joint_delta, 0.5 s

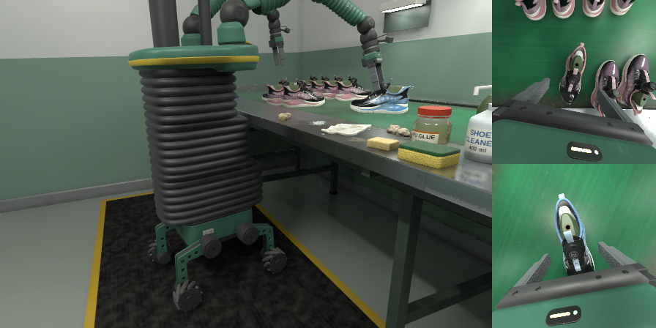R joints 6 63 -17 63 3 44 49, 642 -412 886, 12 -26 -96, -90 -44 1, 110. L joints 9 41 3 80 3 52 -30, 609 253 999, 14 -5 -99, -35 -94 0, 110. Torso joints 670. Base. Camera -553 -1301 989, 48 82 -30, 86 -51 -4

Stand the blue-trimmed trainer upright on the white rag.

R527597507416506481498500 L500500500501500500500500 B500500500
